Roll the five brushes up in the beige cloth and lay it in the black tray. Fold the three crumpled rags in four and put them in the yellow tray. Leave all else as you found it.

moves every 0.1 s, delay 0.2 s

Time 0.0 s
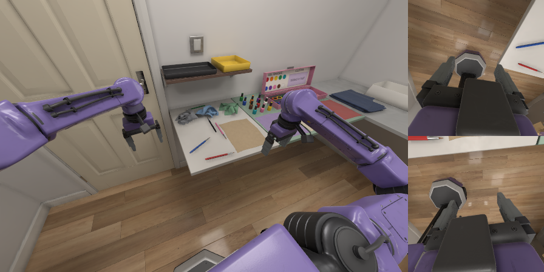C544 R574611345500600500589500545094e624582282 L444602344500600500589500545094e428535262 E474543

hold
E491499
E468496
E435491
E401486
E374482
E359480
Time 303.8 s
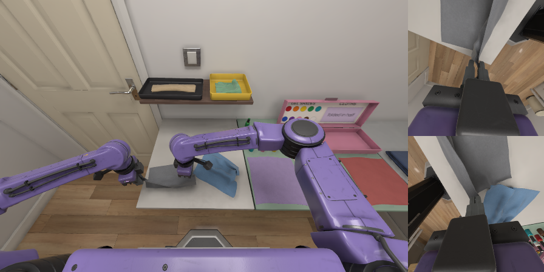C550 R484647314500600500515500599001e566574308 L432647307501600500523499403011e369576252 E500550

R498517524500520500500 L497517524501507500500
R496518523501519500500 L496517524501507500500
R496518522501518500500 L496519523500507500500
R497519522501518500500 L496519523500507500500
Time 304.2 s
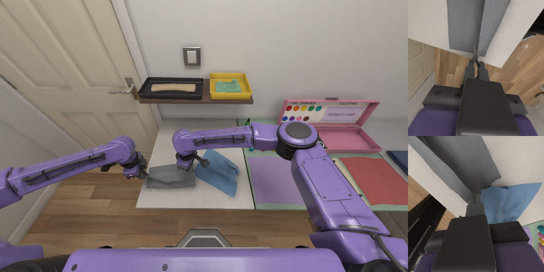C550 R484652323500600499538501592001e564576308 L431652315500600500515500401011e371576258 E500550

R497520522500518500500e488513499 L497520523501507500500
R497521521500519500500e488515499 L497521522501508500500e508509514
R497521520501518500500 L497521520501508500500
R498518516501515500500 L497518516500507500500
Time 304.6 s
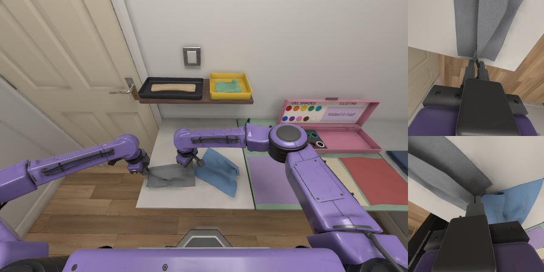C550 R482658331501600499558500582001e560579308 L430658323500600500506500400011e374577265 E500550

R498514512501511500500 L498513512501506500492
R499508507 L499508507
L500503503500501500497
L500500501500500500500
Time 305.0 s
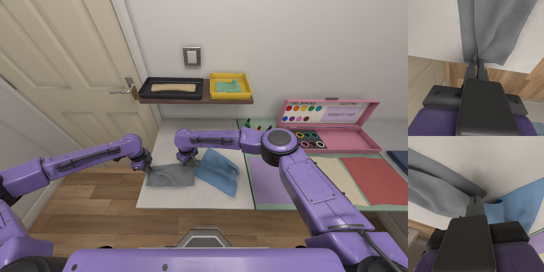C550 R482665336501600499571500571001e556583307 L429664328500600500498500400009e377580269 E500550

hold
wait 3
R500500501 L500500499497501500500
R500500502500501501500 L500500499493502500500
R499501503 L500499499487503499500
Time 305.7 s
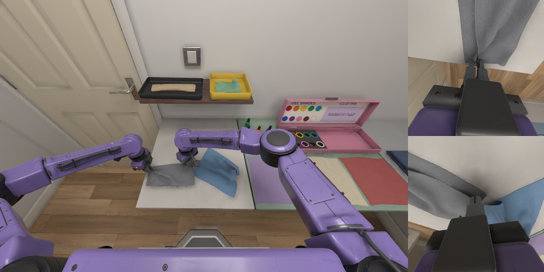C550 R482665337501600500571500570001e555584307 L429665329500600500497500400010e377580270 E500550

R499502505500502501500 L500499499483503499500
R498502505 L500499499481504499500
R499502505500502500500 L500499498480505499500
R499502504 L500498499480505499500
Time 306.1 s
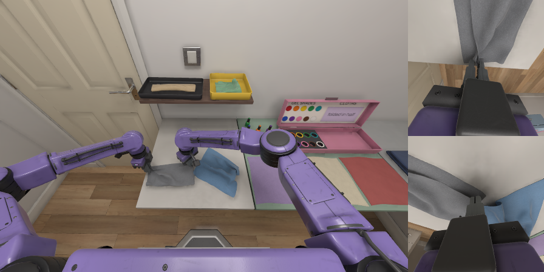C550 R481666338500600500572500569001e554584307 L429665329501599485494485401010e381580276 E500550

R499502504500502500500 L500498499480505499500
R499503503 L500498499480504498500e523507524
R500503503501502500500 L500498499480504498500
R500503503 L499498499480504497500
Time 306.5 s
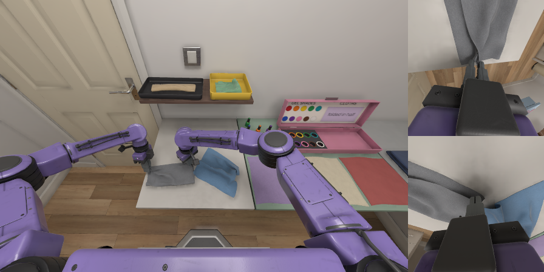C550 R481666339500600500574500568001e553585307 L429664328501593464489465407010e386580283 E500550

R500503503500502500500 L499498500481504497500
R500504502 L500499500481504497500
R500504502500502500500 L500500501481504497500
R500504502 L500500501483504498500
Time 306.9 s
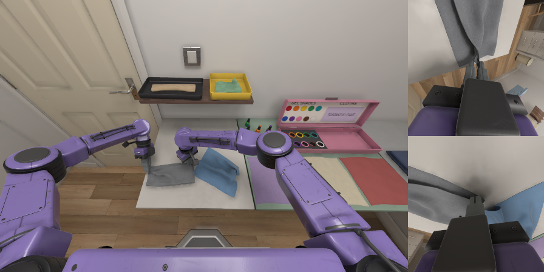C550 R481667340500600500575500566001e553585307 L428664328502582443483444419010e395583291 E500550

L499499501487503498500
hold
hold
R500500499
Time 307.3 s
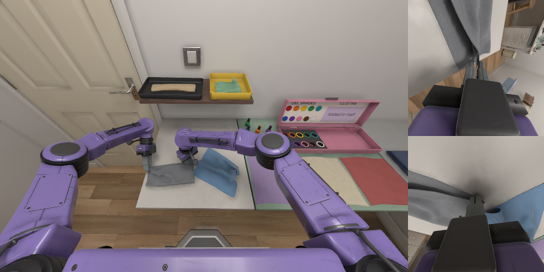C550 R481669341500600500576500565001e552586306 L428664328501569427477429433010e405587297 E500550

L500500500
hold
hold
R501501502
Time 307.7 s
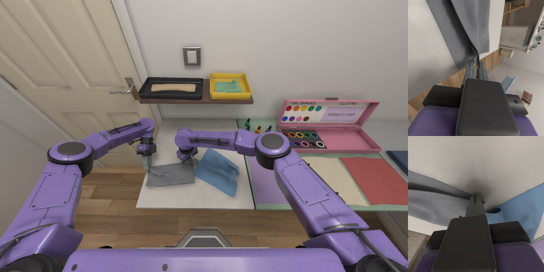C550 R481669341500600500576500565001e552586306 L428663328501567426476428435010e407587298 E500550

R502501504 L499499501500500500518
R502501504 L498498504
R502501503 L496496507501500501512
L495495510505498503500
R501500501 L494493512509495505500
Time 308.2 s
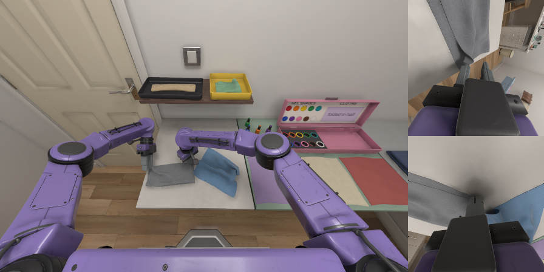C550 R481669342500600500576500565001e552586306 L428663329501567426476428435028e407587298 E500550

L494492512512493506500
L494490512513492507503e480489490
L495490510512494506500e482490491
L496492508509495505500
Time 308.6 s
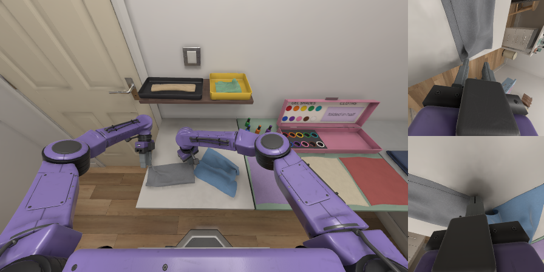C550 R481669342500600500576500565001e552586306 L426661333501573432483433428033e405584297 E500550

L498495505
hold
hold
hold
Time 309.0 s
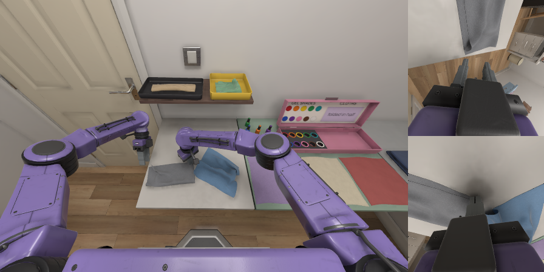C550 R481669343500600500576500565001e552586306 L424658336500581441492441420036e400581295 E500550

hold
R500499500499500500510
R500499500499500500519
R500499500
R500499500e503503499
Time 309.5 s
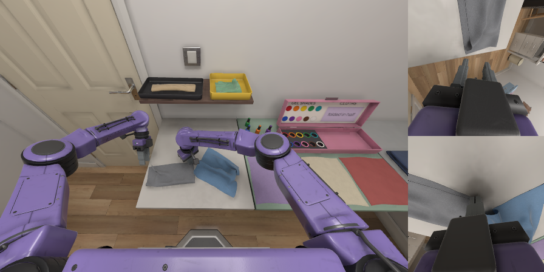C550 R481669343500600500576500565003e552586306 L424658336500581441492441420036e400581295 E500550

hold
hold
R500499500
hold
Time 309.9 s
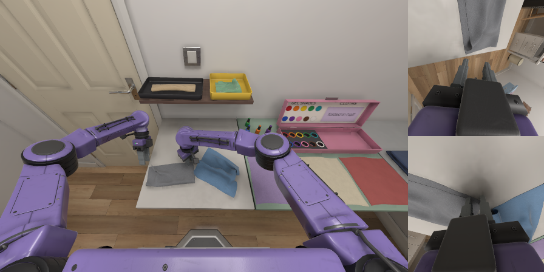C550 R481669343500600499576500565020e552587306 L424658336500581441492441420036e400581295 E500550

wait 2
R500499500 L500499500502497502500
R500498500500500501504 L500498499503493503503
R500496501 L500497499505488506500
R501494501501500500504 L499497499507484508500
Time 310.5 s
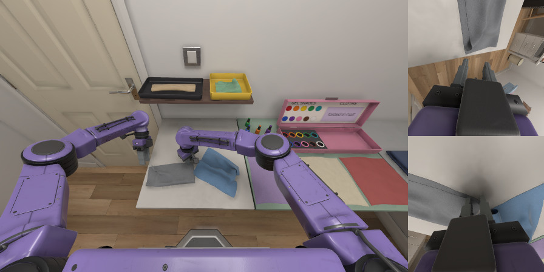C550 R481669343500600499576500565020e552587306 L424658336500581441493441419036e400581295 E500550

R501493501 L499497499508482509500
R501493501500500500503 L499498498508481509500
R500493501 L499498498508482509500
R500492501500500500503 L500498498508482509500
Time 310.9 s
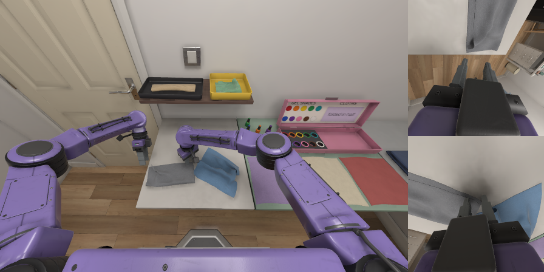C550 R482667343500600500576500565027e553586306 L424657335502585448512448416039e396578292 E500550

R501492500 L500499497508481509500
R501492500500500500503 L500499497508481509503
R502492500 L500499497508481509500e488496489
R501491500 L499499497508481509500
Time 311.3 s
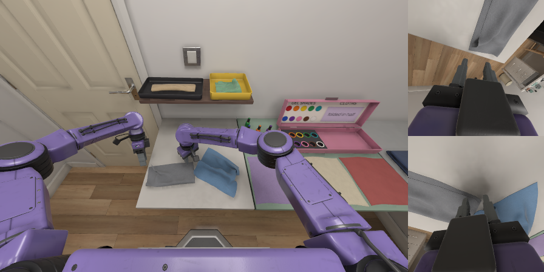C550 R482664343500600500576500565033e553584307 L424657335503590457536458416039e391575288 E500550

R502491500 L499500497508481509500
R502491500500499500500 L499500497507481508500
R506490499500498500500 L500500496507480507500
R510490498500496500500 L502500496506480505500
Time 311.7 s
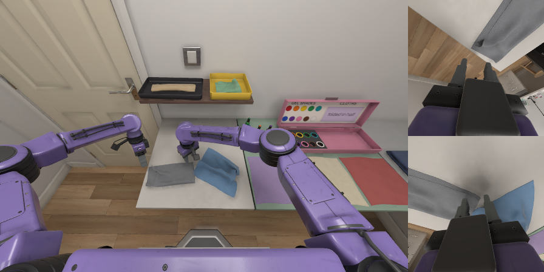C550 R482661343499600500576501565036e554582307 L424657334502594466558472424042e387573284 E500550

R516488498500495500500e519495502 L502501495506479504500
R521487497500494500500 L502501495506479503500
R526486497500494500500 L502502495506479503500
R529486496500495500500 L503502495506479503500
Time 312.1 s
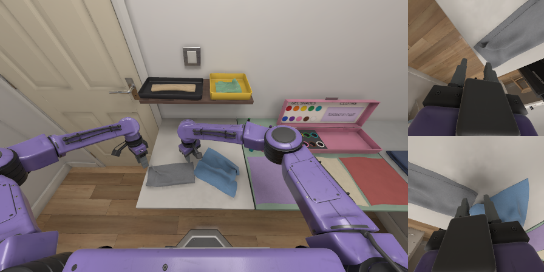C550 R485658343499600500573501568036e558580308 L424657332502597474577482438042e384571280 E500550

R532487495499495500500 L503502494506479503500e492501489
R533486495499495499500 L502503494506479503500e491500487
R533487495499494499500 L502503494506479503500e491502487
R532487495500494499500e532493494 L502504494506479503500
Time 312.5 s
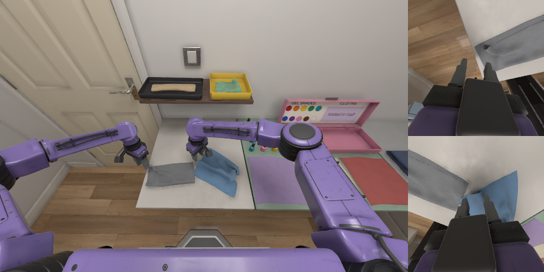C550 R494653342499600500569500573036e569576308 L425658331504598482591489459042e381570276 E500550

R531489495500494500500e532497493 L502504494506479503500
R528490496500495500500 L502505493506478503500
R524491497499495500500 L501506493506478503500
R519493497499495500500 L501509493506479503500
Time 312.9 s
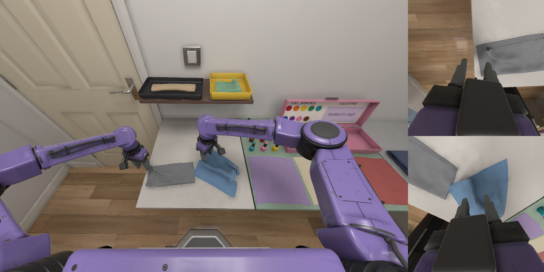C550 R507648340499600500563500578036e583574305 L425659328504600492599495486042e377570271 E500550

R512496498499495499500 L500516493505482503500
R507498499500496499500 L500523493504486502500
L500524495
R501500500500499500500 L499520497501496501500
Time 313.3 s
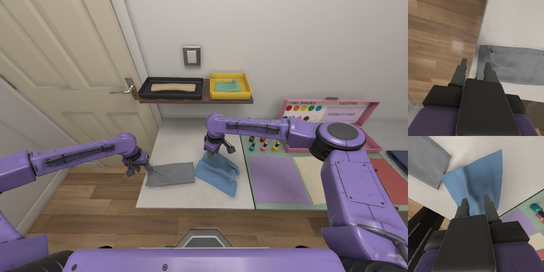C550 R513646339499600500559501581036e587572304 L426662326501600498600499508042e376570269 E500550

L500512500
L500507500
L500504500
hold
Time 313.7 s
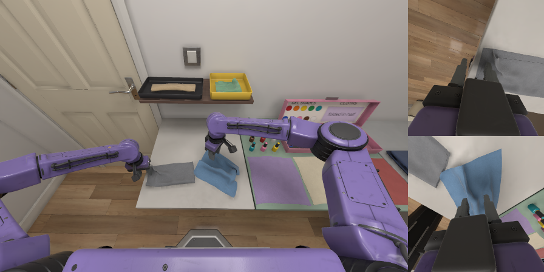C550 R513646339500600500557500582036e587572304 L425669325500600500599500515042e377572271 E500550

hold
L499501499
L499501497
L498501496
L497501494
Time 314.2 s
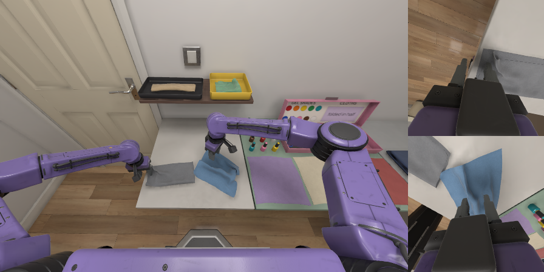C550 R513646339500600500557501582036e587572304 L425670325500600500599500515042e377572271 E500550

L496501494
L496501494
L497501495
L498501496
